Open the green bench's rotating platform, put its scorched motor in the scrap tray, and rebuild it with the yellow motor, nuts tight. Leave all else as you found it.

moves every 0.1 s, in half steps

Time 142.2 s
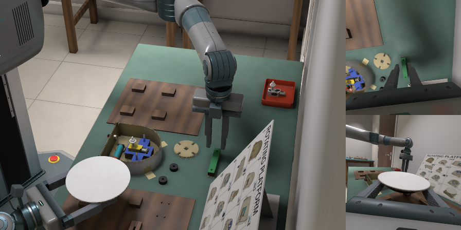C539 R451748495582500557557500418114e315725474 L524762541500600500597500477029e495690622

R499498503500500500497
R501498502500500500497
R499498503500500500497
R499498503498500501497
R499498503498500501497
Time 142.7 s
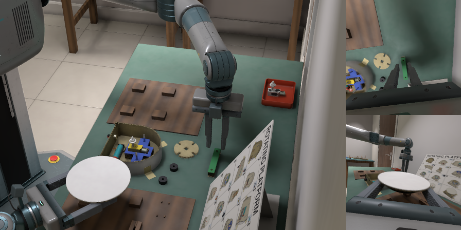C539 R451748495582500557557500418114e315725474 L524762541500600500597500477029e495690622

R499496503500500500497
R499496503500500500497
R499498503500500500497
R499498503500500500497 L500504504
R499498503500500500497 L500512504500502500500
R499498503500500500497 L501528506
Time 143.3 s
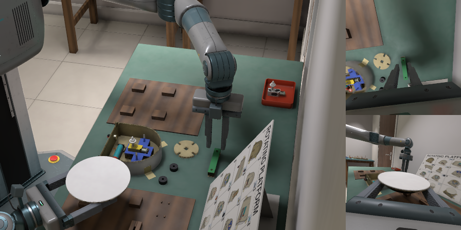C539 R451748495582500557557500418114e315725474 L524762541500600500597500477029e495690622

R501496502500500500497 L500542504
R499498503500500500497 L500548504499502498500
R499496503500500500497 L499546503
R499498503499500498497 L499532503
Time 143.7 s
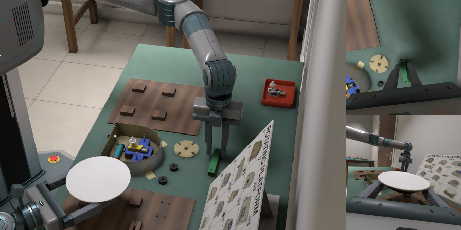C539 R451748495582500557557500418114e315725474 L524770541500600500597500476029e495694622

R499496503499500498497 L499520503500500500500
R499498503500500500497 L499508503
R499498503500500500497
R499498503500500500497
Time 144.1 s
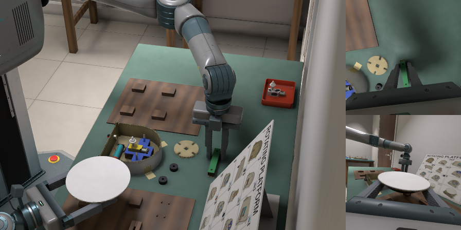C539 R451748495582500557557500418114e315725474 L524772541500600500597500476029e495695622

R500498504500500500497 L499498503500500500487
R500496504500500500497e509494495
R499496503500500500497e509494495
R499496503498500501497e507496496
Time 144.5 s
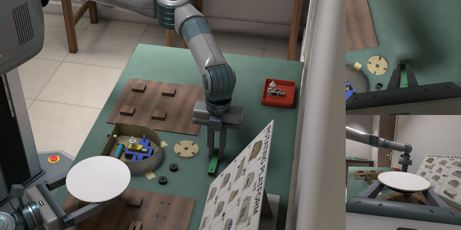C539 R451748495582499557557500418114e315724473 L524772541500600500597500476017e495696621

R499498503498500501497e506500499
R499498503500500500497
R499498503500500500497
R499498503500500500497
R499498503500500500497
R499498503500500500497
R499498503500500500497
R499498503500500500497 L499494503
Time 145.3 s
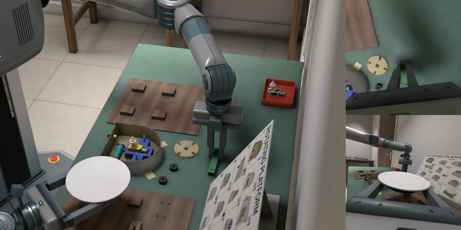C539 R451748495582500557557500418114e315724473 L524772541500600500597500476017e495696621

R500498504500500500497 L499490503
R500496504500500500497 L499472503
R499496503500500500497 L497446504
R499496503500500500497 L496420505
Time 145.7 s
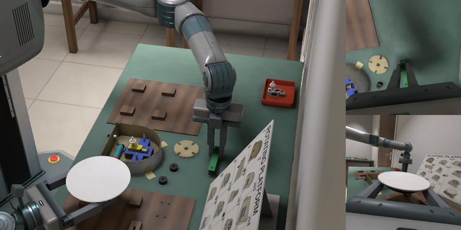C539 R451748495582500557557500418114e315724473 L524769541500600500597500476017e495694622

R499498503499500498497 L491404505
R499498503499500498497 L473406508
R501498502500500500497 L442426514
R501496502500500500497 L407452522
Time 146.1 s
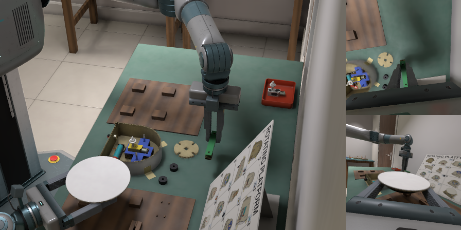C539 R451748495582499557557500418114e315724473 L521755542500600500597500476017e496686624

R499496503498500501497 L377476525
R499498503498500501497 L360490527
R499498503500500500497 L349496529e509488525
R499498503500500500497 L347498530
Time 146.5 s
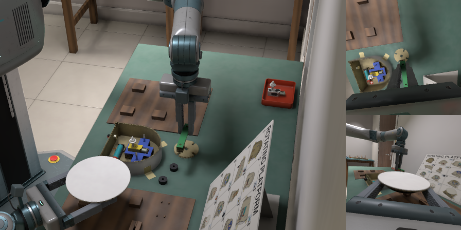C539 R451748495582500557557500418114e315724473 L500752545501600500597499476017e499683631

R499498503500500500497 L347500530501498502500
R499498503500500500497 L363508530
R499498503500500500497 L388518525
R499498503500500500497 L423524518
